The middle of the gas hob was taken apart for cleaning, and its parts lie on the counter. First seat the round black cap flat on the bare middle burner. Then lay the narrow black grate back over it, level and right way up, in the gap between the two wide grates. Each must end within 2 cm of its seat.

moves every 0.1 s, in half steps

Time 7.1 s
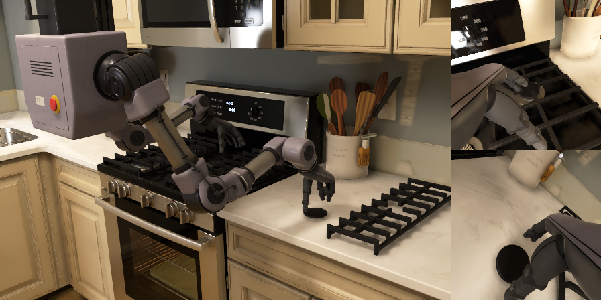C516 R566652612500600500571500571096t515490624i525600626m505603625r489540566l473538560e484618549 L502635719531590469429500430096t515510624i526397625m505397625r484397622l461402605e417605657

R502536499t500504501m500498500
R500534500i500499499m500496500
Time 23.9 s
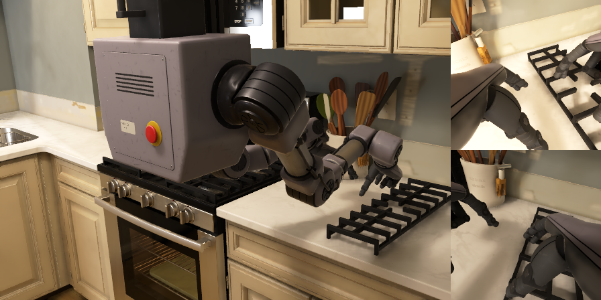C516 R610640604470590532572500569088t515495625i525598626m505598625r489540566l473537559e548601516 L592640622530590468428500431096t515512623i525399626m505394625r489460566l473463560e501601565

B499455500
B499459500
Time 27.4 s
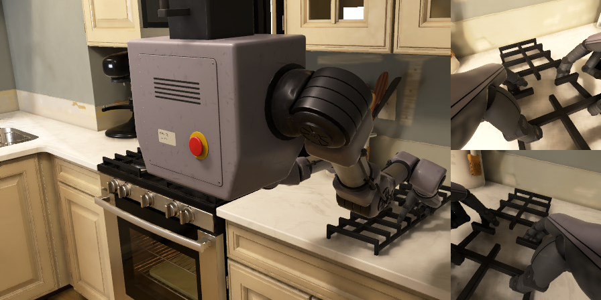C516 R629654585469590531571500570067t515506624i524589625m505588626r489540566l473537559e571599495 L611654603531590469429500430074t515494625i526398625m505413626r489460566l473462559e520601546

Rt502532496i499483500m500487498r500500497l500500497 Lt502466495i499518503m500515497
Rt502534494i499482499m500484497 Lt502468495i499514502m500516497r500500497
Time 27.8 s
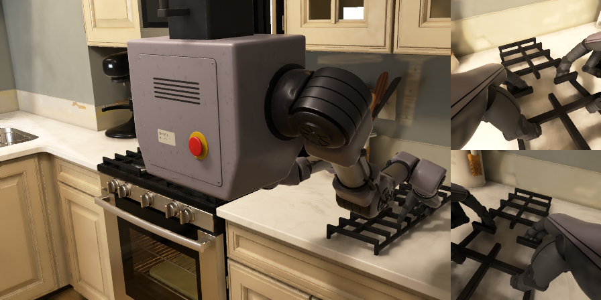C516 R628654585469590531571500570064t515509624i524589625m505588625r489540563l473538556e571599495 L610655603530590468429499430065t515490625i524409628m505413625r489460562l473463556e520601546

R503480501l500500498 L504478502r500500497l500500498
R503464501r500500497l500500498 L504462502i500509500r500500497l500500498
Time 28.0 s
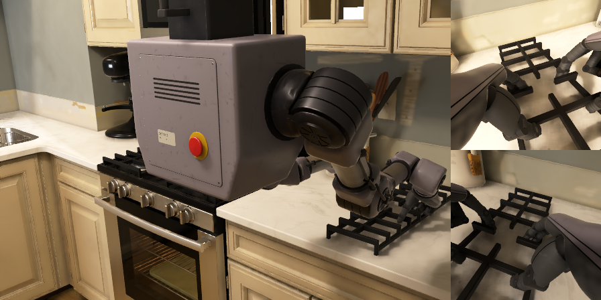C516 R628654584469590530571501571064t515509625i524588625m505588625r489540561l473538555e571599495 L610654602529590468429498430064t515490625i524410627m505412625r489460561l473462555e520601546

R505448504 L504446507
R507438507r500501497l500501498 L505438508m500521496r500499497l500499498
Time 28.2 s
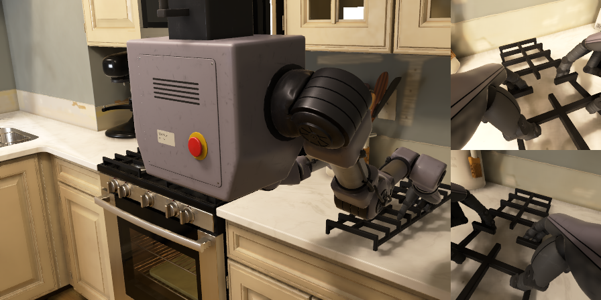C516 R628650584469590531571501570064t515509625i524588625m505588626r489540559l473538554e570599495 L610650602529590467429498430064t515490625i524410627m505412626r489460559l473462554e520602545

R506438506 L505436508
R504448502 L504446507
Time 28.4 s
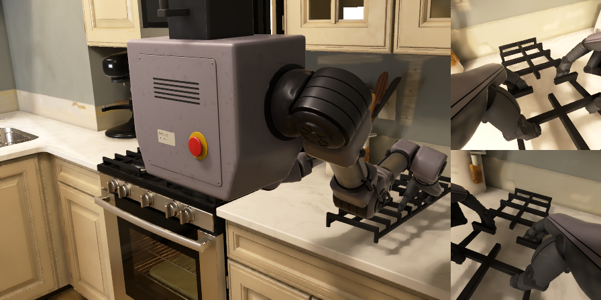C516 R628644585469590531571501570064t515509625i524588625m505588626r488541557l473538553e569599496 L610644602530590468429498430064t515490625i524410627m505412626r488459557l473462553e521601545

R504462502t503534493r500501499l500501498 L503460505r500499499l500499499
R504480502 L503478505
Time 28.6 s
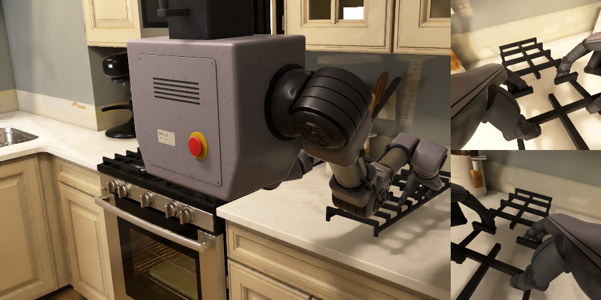C516 R628641585469590531571501570064t515509625i524588625m505588626r488541557l473539552e569599496 L610641603530590468429498430064t514490625i524410627m505412626r488459557l473461552e521601545

L503486505
Rr500501499l500501500 Lm500521495r500498499l500499499
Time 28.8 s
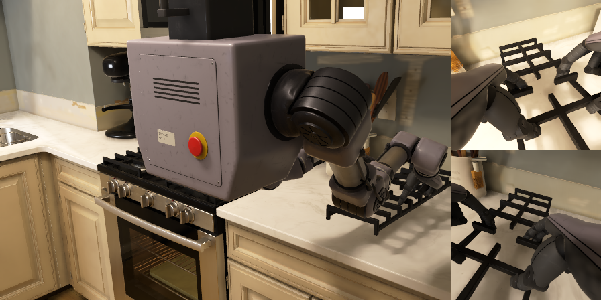C516 R628640585469590531571501570064t515509624i524588625m505588626r488542557l472539551e569599496 L610640603530590468429498430064t514490625i524410627m505412626r488458556l472461552e521601545

hold
B499501500
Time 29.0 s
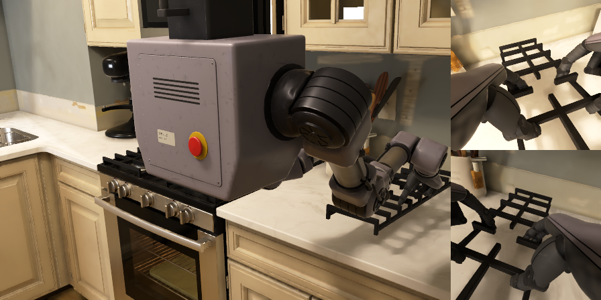C516 R628640585469590531571501570064t515509624i524588625m505588626r488543556l472540551e569599496 L610640603530590468429498430064t514490625i524410627m505412626r488457555l472460551e521601545

B495507500
B487518501
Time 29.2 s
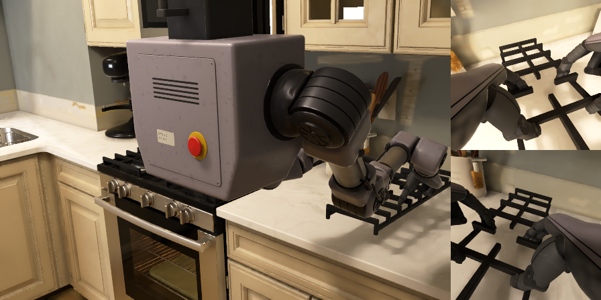C516 R628640585469590531571501570064t515509624i524588625m505588626r488543556l472540551e568599496 L610640603530590468429498430064t514490625i524410627m505412626r488457555l472460551e520601545

B477531502
B469541503
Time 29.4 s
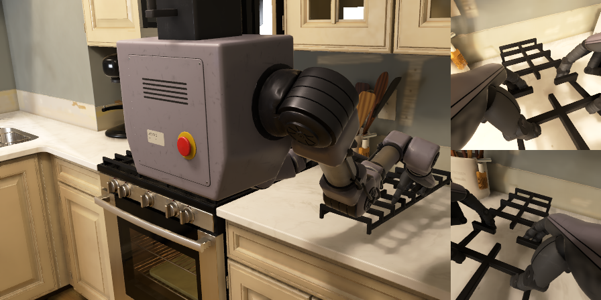C516 R624640586469590531571501570064t515509624i524588625m505588626r488543556l472540551e561599498 L606640604530590468429499430064t514490625i524410627m505412626r488457555l472460551e513601546

B465546503
B464547503
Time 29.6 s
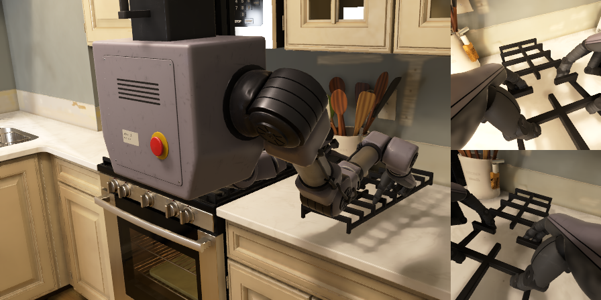C516 R611640588469590531571501571064t515509624i524588625m505588626r488543556l472540551e549599500 L593640606530590468429498430064t514490625i524410627m505412626r488457555l472460551e501601548

B468543503
B474535503
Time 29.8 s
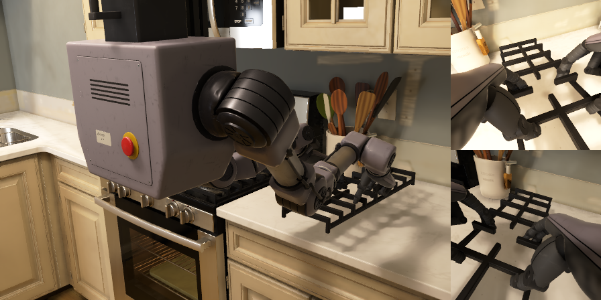C516 R595640591468590530571501571064t515509624i524588625m505588626r488543556l472540551e537599502 L577640609530590468429498429064t514490625i524410627m505412626r488457555l472460551e489601550

B483523502
Lt504468494 B492511500
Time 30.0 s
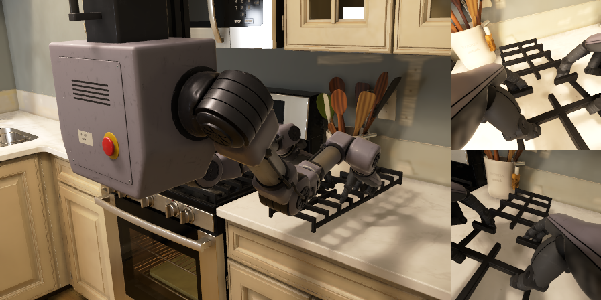C516 R587640593468590530570501571064t515509624i524588625m505588626r488543556l472540551e530599503 L569640611530590468430498429064t514490625i524410627m505412626r488457555l472460551e481601551

B499506500
B501511500
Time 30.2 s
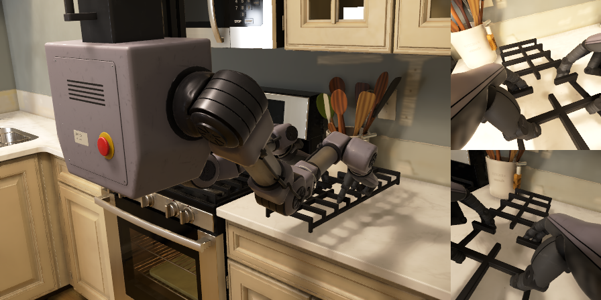C516 R587640593468590530570501571064t515509624i524588625m505588626r488543556l472540551e529599504 L568640611530590468430498429064t515490625i524410627m505412626r488457555l472460551e480601552

B501522500
B500533500
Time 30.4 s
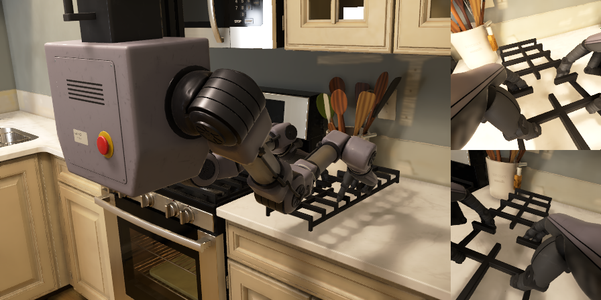C516 R585640596469590530570501571064t515509624i524588625m505588626r488543556l472540551e527599507 L567640613530590468430499429064t515490625i524410627m505412626r488457555l472460551e478601555

B499543500
B499551500
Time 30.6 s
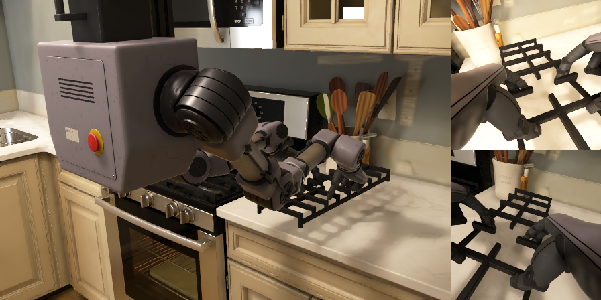C516 R579640602468590530570501571064t515509624i524588625m505588626r488543556l472540551e520599513 L561640620530590468430498429064t515490625i524410627m505412626r488457555l472460551e472601561

B499558500
B499563501
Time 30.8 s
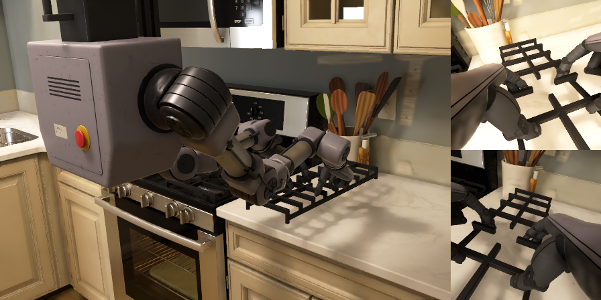C516 R571640610468590530570501571064t515509624i524588625m505588626r488543556l472540551e512599521 L552640628530590468430498429064t515490625i524410627m505412626r488457555l472460551e464601569

R502492503 B499568501
B499571500
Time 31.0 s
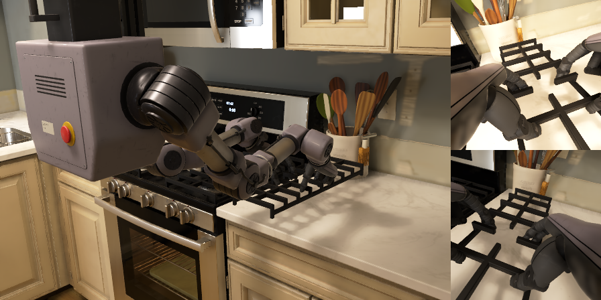C516 R560640620468590530570501571064t515509624i524588625m505588626r488543556l472540551e502599531 L542640638530590468430498429064t515490625i524410627m505412626r488457555l472460551e454601579

B499572500
B499570500
